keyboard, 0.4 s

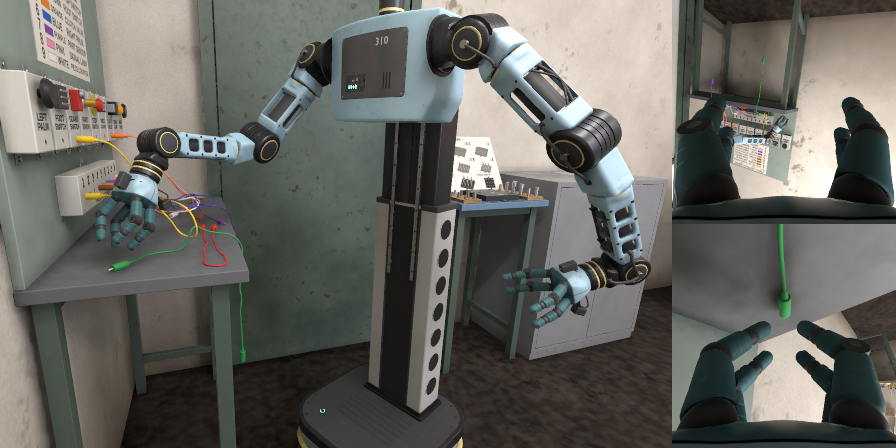R -426 218 728, -20 82 -53, 94 0 -35, 25, tips 18 -20 131, 19 21 131, -19 21 131, -19 -21 131. L 416 348 776, -92 39 3, 2 13 -99, 112, tips 19 66 131, 19 -66 131, -19 -66 131, -19 66 131. Base. Camera 1101, 1 24 97, 100 -2 0

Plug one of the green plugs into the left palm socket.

R> d1 f22 s1 k9 j4
